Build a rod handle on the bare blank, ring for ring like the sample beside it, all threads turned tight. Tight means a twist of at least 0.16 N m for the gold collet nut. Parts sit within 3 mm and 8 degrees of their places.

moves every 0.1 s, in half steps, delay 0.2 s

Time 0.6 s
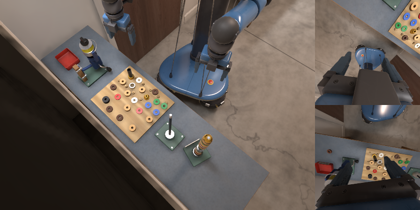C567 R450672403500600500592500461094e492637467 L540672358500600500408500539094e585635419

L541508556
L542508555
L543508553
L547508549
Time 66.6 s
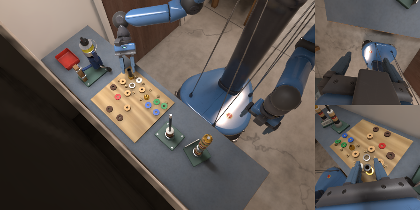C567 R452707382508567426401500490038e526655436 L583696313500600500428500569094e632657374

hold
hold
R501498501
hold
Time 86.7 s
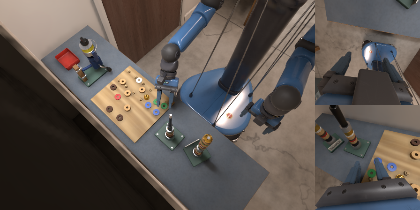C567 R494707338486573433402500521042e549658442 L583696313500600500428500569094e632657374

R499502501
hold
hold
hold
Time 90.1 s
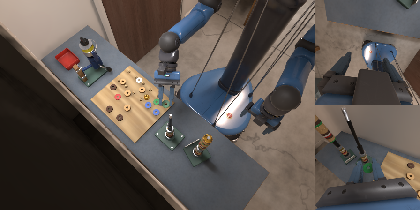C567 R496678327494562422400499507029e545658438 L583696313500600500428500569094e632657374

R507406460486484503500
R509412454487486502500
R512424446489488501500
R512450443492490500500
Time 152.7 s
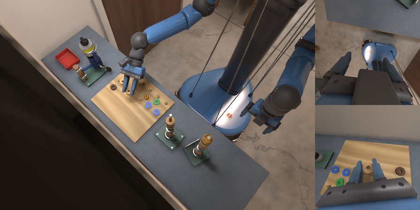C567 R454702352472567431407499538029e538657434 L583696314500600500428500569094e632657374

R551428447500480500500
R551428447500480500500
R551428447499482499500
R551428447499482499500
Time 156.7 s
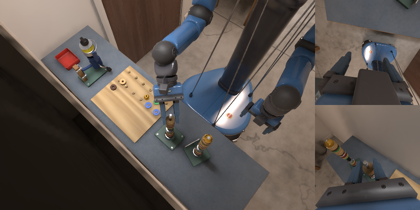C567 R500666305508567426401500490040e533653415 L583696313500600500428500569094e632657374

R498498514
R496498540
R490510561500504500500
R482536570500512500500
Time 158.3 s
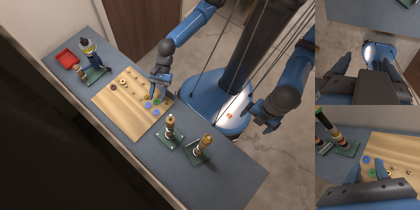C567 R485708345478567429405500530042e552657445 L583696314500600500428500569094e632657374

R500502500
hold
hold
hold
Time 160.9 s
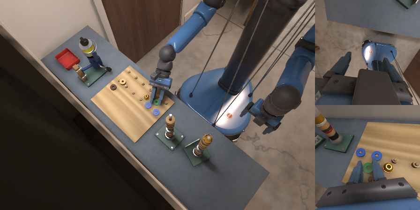C567 R484719346475567430406500533029e551657444 L583696313500600500428500569094e632657374

R501466499500498500500
R504448490500496500500
R509432478500492500500
R515416463500486500500
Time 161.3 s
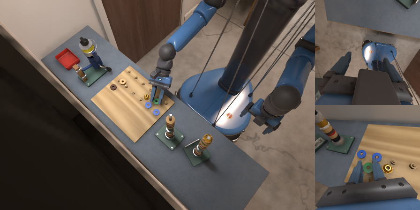C567 R484714346476567430406500533029e551657445 L583696313500600500428500569094e632657374

R519408452500482500500
R519408450500480500500
R519408450500480500500
R519406450499482499500
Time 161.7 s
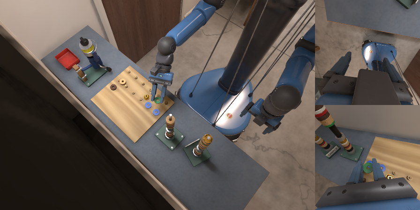C567 R487697339482567428403500524029e549658442 L583696314500600500428500569094e632657374

R520406451499482499500
R520406451500480500500
R520406451500480500500
R520406451500482500500
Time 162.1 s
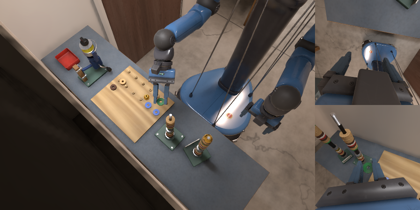C567 R491676328493567426400500510029e542657433 L583696313500600500428500569094e632657374

R522414447500482500500
R523422440499484499500
R523446440499488499500
R519482447
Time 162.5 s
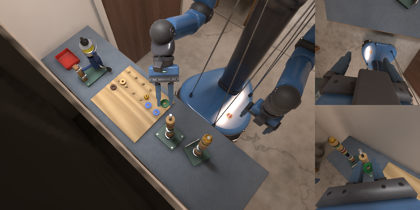C567 R496656317503567426400500495029e533655419 L583696313500600500428500569094e632657374

R512502463500498500500
R506504484
hold
R499500501
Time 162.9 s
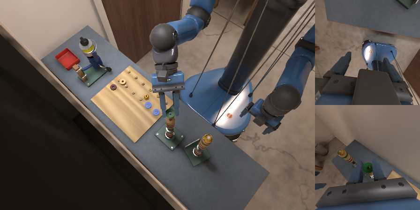C567 R500650305508567426401500490029e529651409 L583696313500600500428500569094e632657374

hold
hold
hold
hold
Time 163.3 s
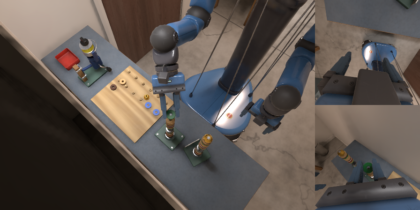C567 R500650305508567426401500490029e529651409 L583696313500600500428500569094e632657374

R500504503
R500508506
R500514503
R500522500
R500536500
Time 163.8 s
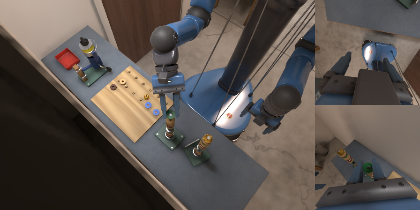C567 R500652305508567426401500490029e530651410 L583696313500600500428500569094e632657374

R500548500
R500544500
R499532501
R500516503
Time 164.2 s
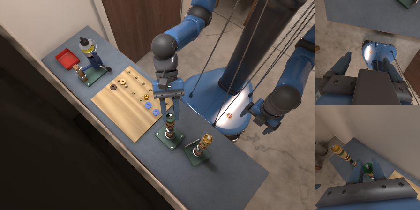C567 R500660305508567426401500490029e531652413 L583696313500600500428500569094e632657374

R501506501
hold
R500500500
hold
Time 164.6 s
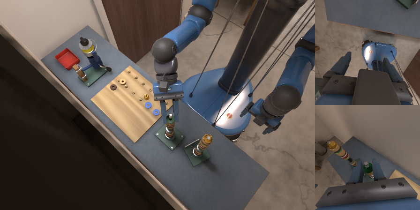C567 R500663305508566426401500490029e532653414 L583696313500600500428500569094e632657374

hold
R500500500500500500513
hold
hold
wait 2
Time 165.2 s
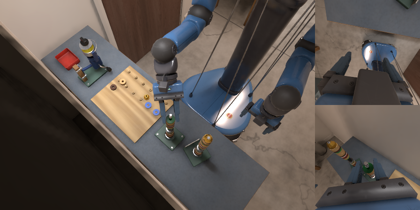C567 R500663305508567426401500490041e532653414 L583696313500600500428500569094e632657374

hold
R498498517
R493496543
R477506563500506500500
R454524571500514500500
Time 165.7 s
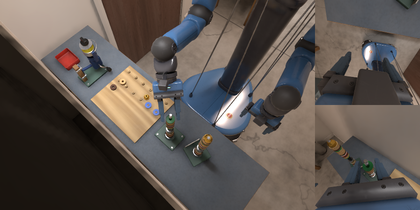C567 R500663308508567426401500490042e532653415 L583696313500600500428500569094e632657374

R434540569500518500500
R424548563500520500500
R423552557500522500500
R422552556500522500500
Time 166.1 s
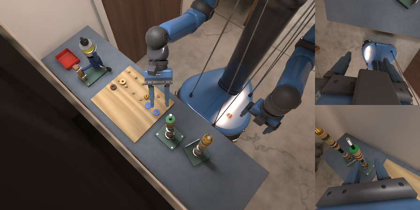C567 R488669323500566425400500500042e536656425 L583696314500600500428500569094e632657374

R422552556501522501500
R422550559501524501500
R422550559500524500500
R422552559500522500500
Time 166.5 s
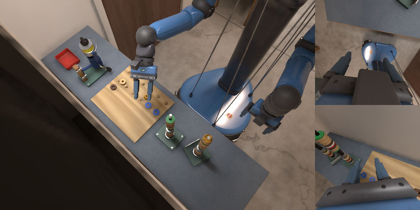C567 R471681336488567426401500517042e537657431 L583696313500600500428500569094e632657374

R422552559501522501500
R422550559501524501500
R423550557501524501500
R423550557501522501500
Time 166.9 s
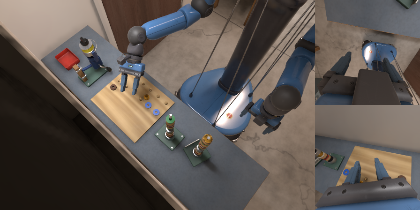C567 R454693349475567430406500533042e536657433 L583696313500600500428500569094e632657374

R422550559500522500500
R422550559500522500500
R434550551501520501500
R458546534501514501500
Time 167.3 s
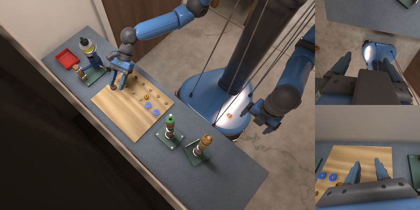C567 R436704362464567435413501549042e531656432 L583696313500600500428500569094e632657374

R478532518
hold
R500502500500502500500
hold
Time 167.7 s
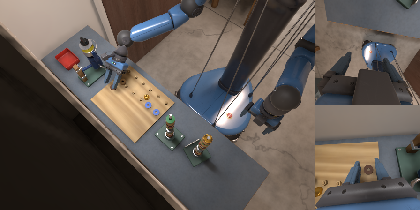C567 R428713369459567438417500556042e526655432 L583696313500600500428500569094e632657374

hold
R500498500
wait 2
R503508497
R503518494
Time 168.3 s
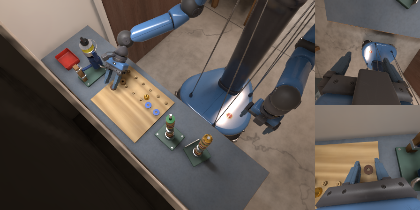C567 R428713369458567439417500556042e526655432 L583696313500600500428500569094e632657374

R501526496
R500528500
R500518500
hold
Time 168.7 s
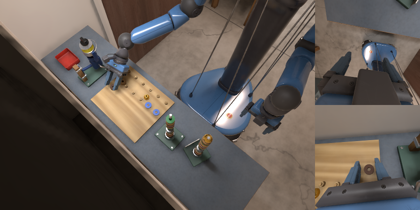C567 R428716368458567438417500556042e525655431 L583696313500600500428500569094e632657374

hold
hold
R501500501
hold
hold
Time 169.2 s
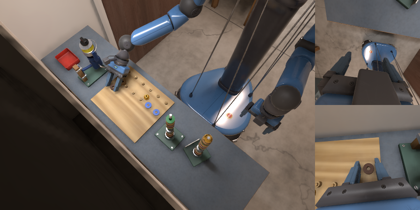C567 R428718368458567438417500556042e524655431 L583696313500600500428500569094e632657374

hold
R500498500500500500485
hold
R500500500
hold
R500494500
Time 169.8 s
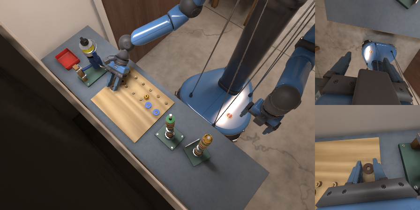C567 R428718368458567439417500556030e524655431 L583696313500600500428500569094e632657374

R500482500
R504468496500498500500
R514454488500496500500
R530442473500490500500
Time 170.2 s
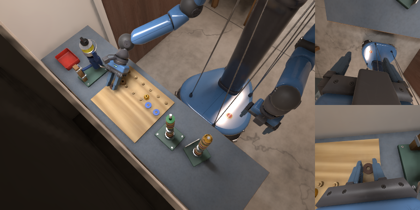C567 R429716368458567438417500556030e525655431 L583696313500600500428500569094e632657374

R549438455500484500500
R561438445500482500500
R564438442500480500500
R565438443499480499500
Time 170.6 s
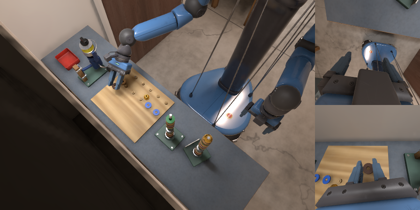C567 R437703360464567435413500549030e530656432 L583696314500600500428500569094e632657374

R564436442499480499500
R564436442500478500500
R565436443500478500500
R565438443499480499500
